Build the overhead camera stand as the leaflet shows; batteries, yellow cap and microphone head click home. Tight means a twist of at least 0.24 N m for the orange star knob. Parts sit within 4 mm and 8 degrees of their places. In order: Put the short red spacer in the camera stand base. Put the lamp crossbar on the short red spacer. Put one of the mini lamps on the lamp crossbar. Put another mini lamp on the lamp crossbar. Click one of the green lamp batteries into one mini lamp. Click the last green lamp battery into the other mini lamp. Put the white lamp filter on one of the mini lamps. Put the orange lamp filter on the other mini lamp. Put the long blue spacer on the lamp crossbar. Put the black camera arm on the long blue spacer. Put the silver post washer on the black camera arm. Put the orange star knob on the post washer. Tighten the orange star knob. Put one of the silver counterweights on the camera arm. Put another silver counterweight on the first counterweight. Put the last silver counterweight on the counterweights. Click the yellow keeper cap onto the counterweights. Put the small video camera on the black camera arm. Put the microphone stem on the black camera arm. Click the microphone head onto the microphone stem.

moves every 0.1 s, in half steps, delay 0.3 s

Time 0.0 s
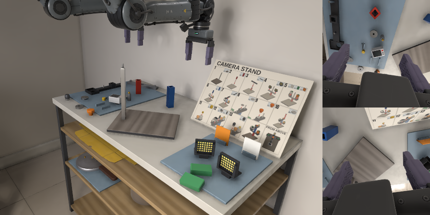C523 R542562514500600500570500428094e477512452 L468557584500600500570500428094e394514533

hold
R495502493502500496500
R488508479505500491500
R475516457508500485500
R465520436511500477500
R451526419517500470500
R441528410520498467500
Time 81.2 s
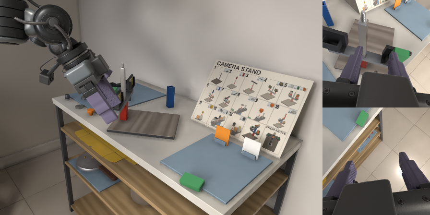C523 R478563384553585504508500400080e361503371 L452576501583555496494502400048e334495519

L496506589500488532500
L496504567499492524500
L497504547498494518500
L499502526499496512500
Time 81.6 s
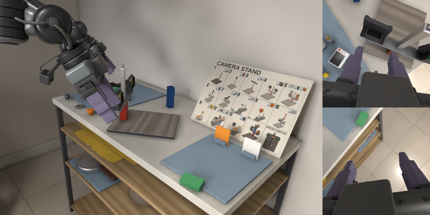C523 R478563384553585504508500400080e361503371 L451577525563578503504500400048e335494530

L499500510
hold
hold
hold
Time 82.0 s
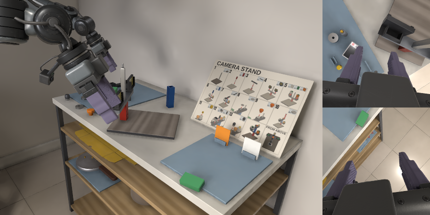C523 R478563384553585504508500400080e361503371 L450578534553585505508500400048e338496536

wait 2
B500500506
B500500516
B500500529
B501499541
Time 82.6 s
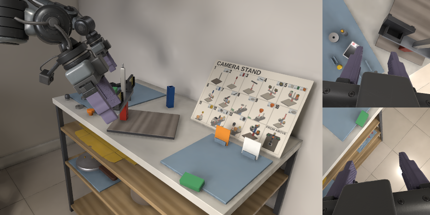C523 R478563384553585504508500400080e361503371 L450578534553585505508500400048e338495536

B501499552
L502500500 B500500560
B500500567
B500500572
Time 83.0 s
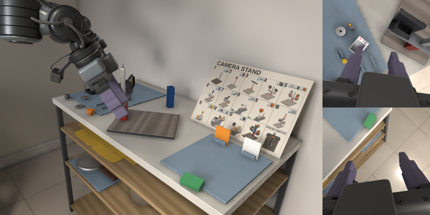C523 R483563392552585508516500401080e368503369 L443578540552585509516500401048e332495532

B501499575
B501499575
B500500573
B500500569
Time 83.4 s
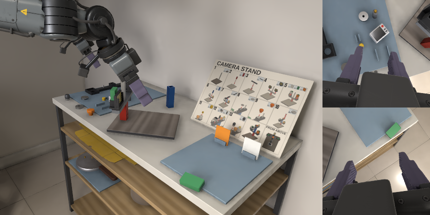C523 R494563413549585519536500407080e385503368 L425578550549585519536500407048e317495520

B501500563
B501500555
B500500546
B500499535
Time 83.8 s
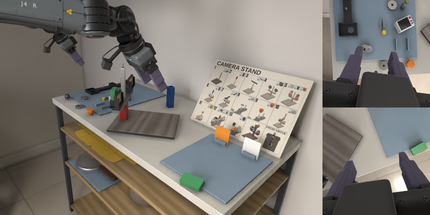C523 R500563436545585528554500416080e404503370 L406578556545585528554500416048e304495503

B500499522
B500500510
hold
hold
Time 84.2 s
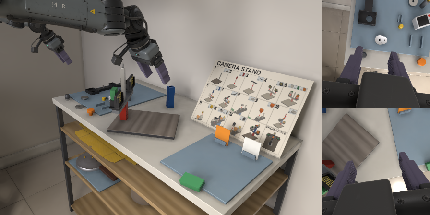C523 R501563456539585535567500426080e416503374 L388578559539585536567500426048e298495491

hold
hold
hold
R501508494494496499475
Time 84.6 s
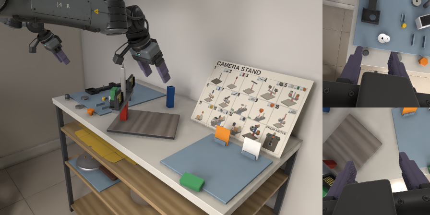C523 R501563458539585536568500427080e418503375 L386578559538585536569500427048e298496490

R504516485488490497500
R507528473477482495500
R510540463469474493500
R513550454461468492500
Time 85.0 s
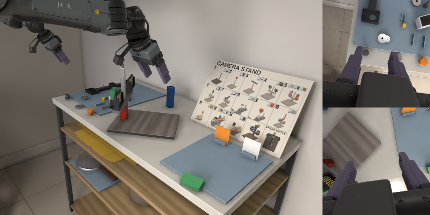C523 R501564457538585535569498428080e418503375 L386578559538585536569500427048e298496490

R514556450457466491500
R514558448454464489500
R514556446452464489500
R516556446455464491500
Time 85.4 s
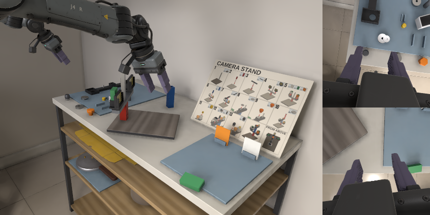C523 R504574448538591520582477448055e428501369 L386578559538585536569500427048e298496490

R516556446455464491500
R516554446454464489500
R518552448454464489500
R518554448453462491500
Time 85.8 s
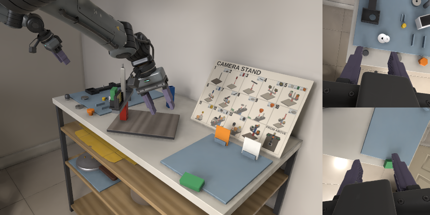C523 R507587436542591499590458484055e447496364 L386578559538585536569500427048e298496490

R516554448453462491500
R514552450455464491500
R514552450455464491500
R515550454457466491500
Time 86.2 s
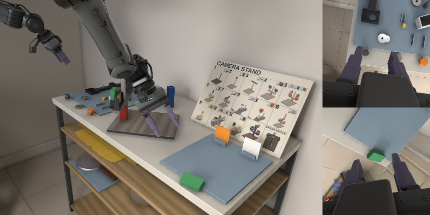C523 R512598425552583481584453526055e464493369 L386578559538585536569500427048e298496490

R515546456459466491500
R514540464465472492500
R511532471471478493500
R506522481479484496500
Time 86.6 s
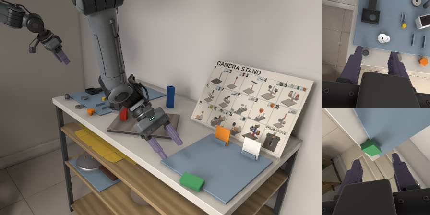C523 R515610414565570470569462562055e471497380 L386578559538585536569500427048e298496490

R503514488488490497500
R503506494
R500502498498498500500
hold
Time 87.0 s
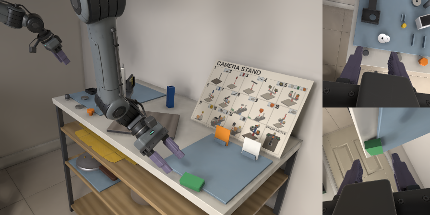C523 R518616408572562468557473577055e470502390 L386578559538585536569500427048e298496490

hold
hold
Re485506496
R500500500e469512495
Re461516496
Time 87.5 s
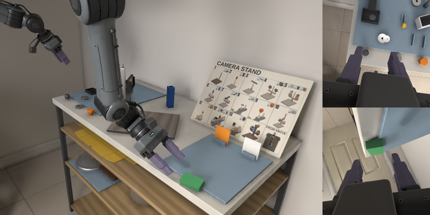C523 R518616407573560468555475579055e469502391 L386578559538585536569500427048e298496490

Re460516501
Re458516503
Re458516505
Re458514507
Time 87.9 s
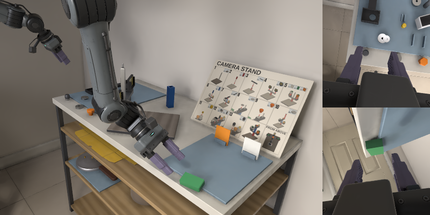C523 R518616408573561468555475579055e464505390 L386578559538585536569500427048e298496490

Re459514509
Re459512511
Re461512514
Re462510516
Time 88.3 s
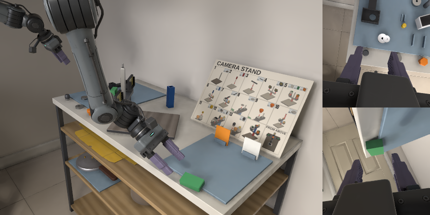C523 R518616407573561468555475579055e455508391 L386578559538585536569500427048e298496490

Re462510516
Re464510518
Re466508520
hold
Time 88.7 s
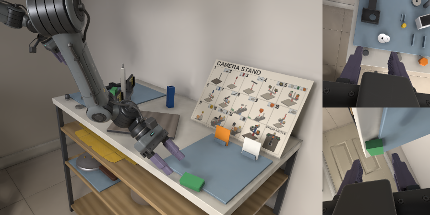C523 R518616408573561468555475579055e446511394 L386578559538585536569500427048e298495490

Re489502507
hold
hold
hold
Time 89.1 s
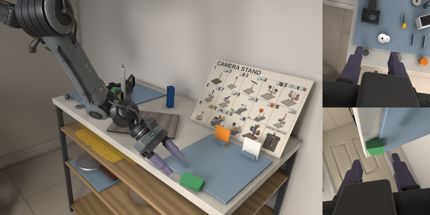C523 R518616407573561468555475579055e440512397 L386578559538585536569500427048e298496490

R509508495
R521516492500502500500
R531524490
R533528486
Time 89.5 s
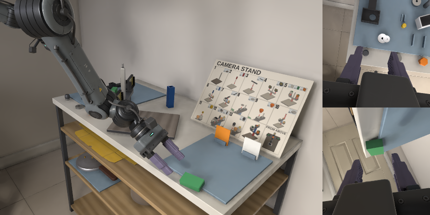C523 R518616407573560468555475579055e439512398 L386578559538585536569500427048e298496490

R529526487500500502500
R521524492
R510524499502500504500e541494562
R512512497500500502500e536490552
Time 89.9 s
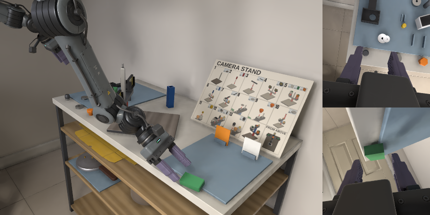C523 R524621405573560468556475579055e445513406 L386578559538585536569500427048e298496490

R513500488498502498500e522494532
hold
hold
R498500500500500502460
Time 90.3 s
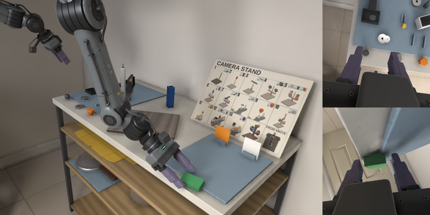C523 R527626404572562469556475579055e454512419 L386578559538585537569500427048e298495490

R500500500500500502460
R500500500500500500460
R498500500500500500460
R498500498500500500463
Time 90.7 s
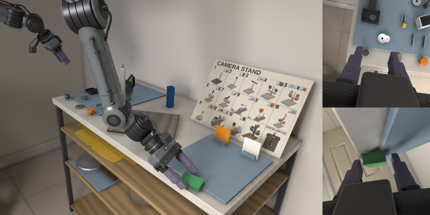C523 R528625403573561468556475579055e455511420 L386578559538585536569500427048e298496490

hold
hold
hold
hold
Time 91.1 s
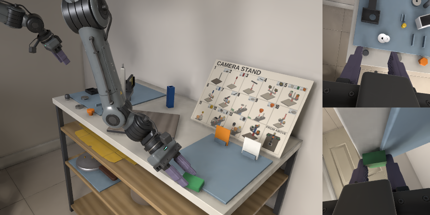C523 R528625403572561468556475579035e455511421 L386578559538585536569500427048e298496490

hold
R486506516502498504500e480506462
R495490509502498502500e460510428
R507470495500500500500e453508419
R517456486
R507466493
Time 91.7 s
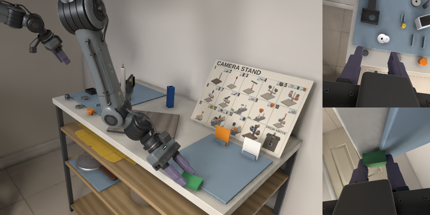C523 R527625404572562468556475579035e453512418 L386578559538585536569500427048e298496490

R498480500
R498490502500500498500
hold
hold
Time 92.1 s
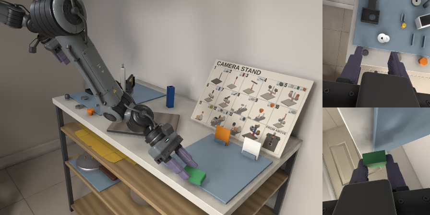C523 R528618403572562468556475579035e445512402 L386578558538585536569500427048e298496490

hold
B500504500
B500515502
B500530504
B499541505
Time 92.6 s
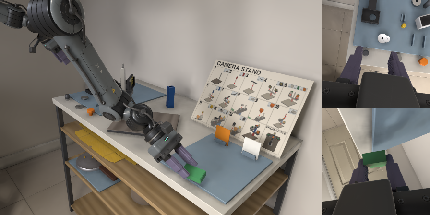C523 R528617403572561468556475579035e444512401 L386578559538585536569500427048e298496490

B499542505
B500532504
B500516502
hold
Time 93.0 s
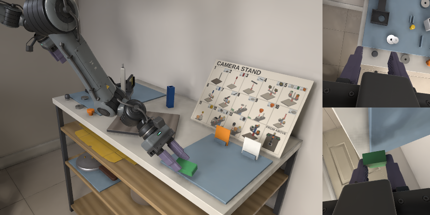C523 R521617412573561468556475579035e437512410 L377578567538585537569500428048e290496497

hold
hold
R498500504
hold
